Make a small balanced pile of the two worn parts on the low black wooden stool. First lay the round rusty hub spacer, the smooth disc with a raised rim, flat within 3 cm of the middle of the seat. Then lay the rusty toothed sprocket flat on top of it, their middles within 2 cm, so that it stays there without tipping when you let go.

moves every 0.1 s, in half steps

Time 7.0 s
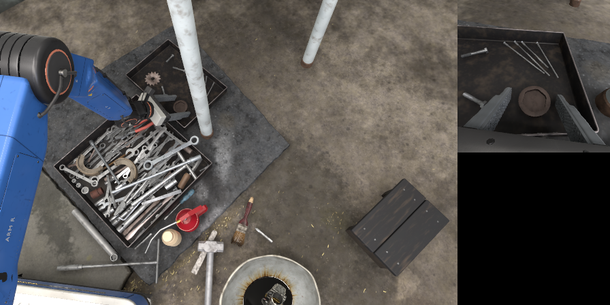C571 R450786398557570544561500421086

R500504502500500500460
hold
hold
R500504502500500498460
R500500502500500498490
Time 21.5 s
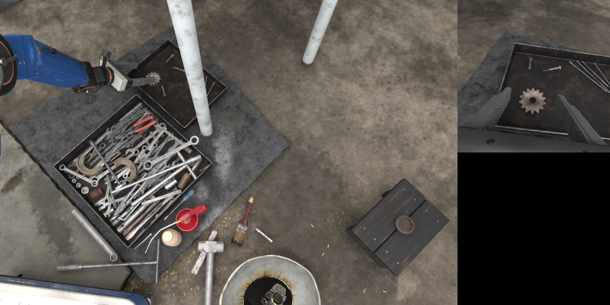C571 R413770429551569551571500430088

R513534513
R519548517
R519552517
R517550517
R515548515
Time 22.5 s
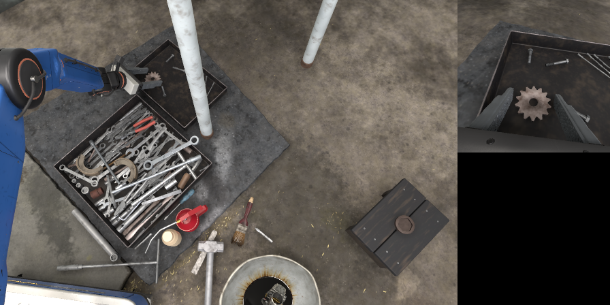C571 R419786434551569551571500430079

R500504500500500500460
R500504500500500500460
R500504502500500500460
hold
hold
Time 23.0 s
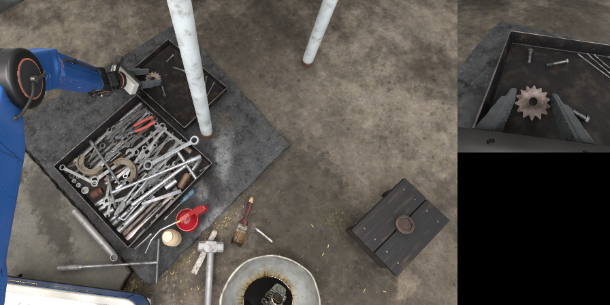C571 R418786433550569551571500430068

R500506502500500500460
R500502502500500500490
R498488500500500500490
R496470498500500500490
R490450493
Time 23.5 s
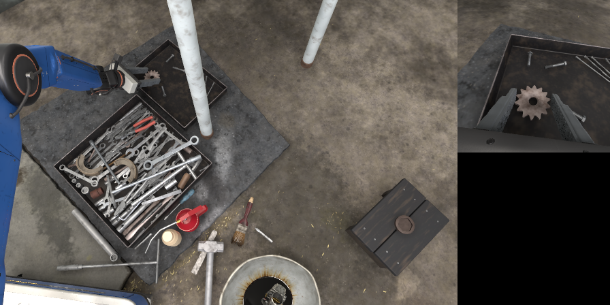C571 R418781433550570551571500430067

R485442487
R483448485
R487464489
R494484494
hold
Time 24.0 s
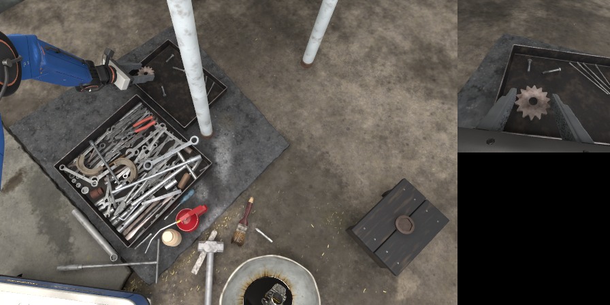C571 R415771430550570551571500430067

hold
hold
hold
hold
hold
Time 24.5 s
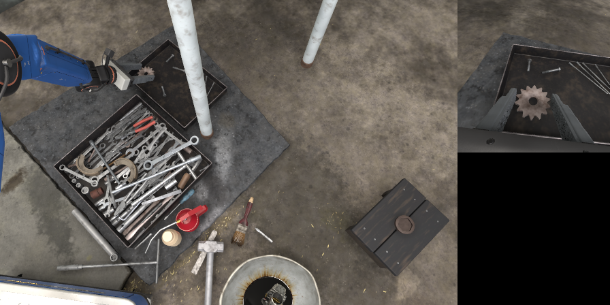C571 R415771430550570551571500430067

R498504504
hold
hold
hold
R495490492
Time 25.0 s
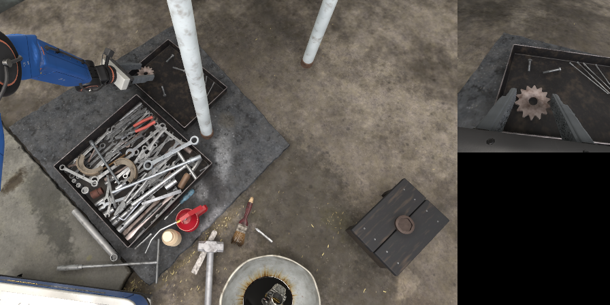C571 R415771430550570551571500430067

R491472479500500498500
R495452456500502496500
R506448432498506494500
R520448413498508494500
R532456404499510492500
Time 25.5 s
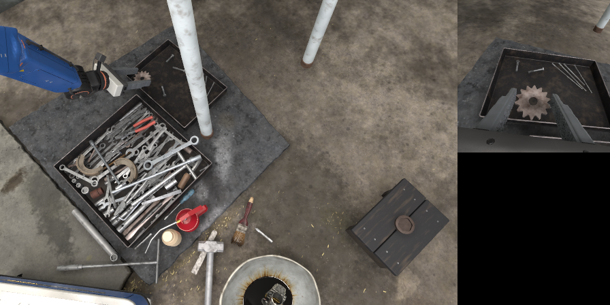C571 R417758414554568550569498427067

R545464399499512492500
R551470397499512490500
R557474397499512492500
R559476400499512492500
R563478400496512494500
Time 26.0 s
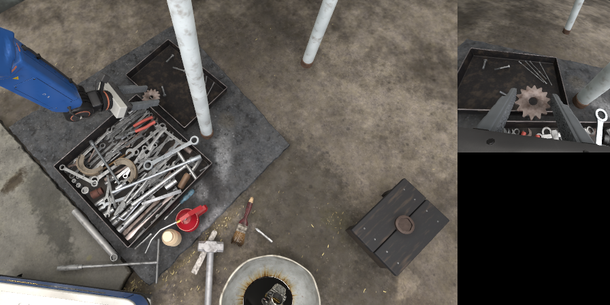C571 R430750388563564544562493422067

R563478400496512494500
R564482402496512494500
R566482406494512494500
R568482406494514496500
R570480406494514498500
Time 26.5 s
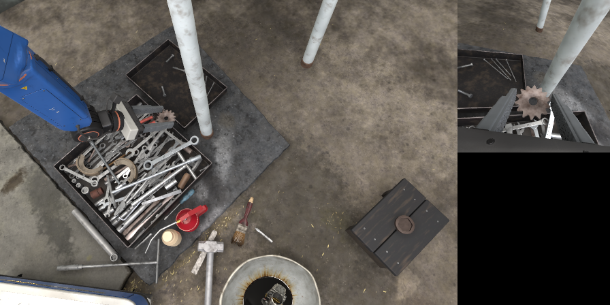C571 R447744364569563535553489416067

R574484407494514498500
R578486411494514496500
R582486415496516496500
R584486417496516498500
R589486422496516498500
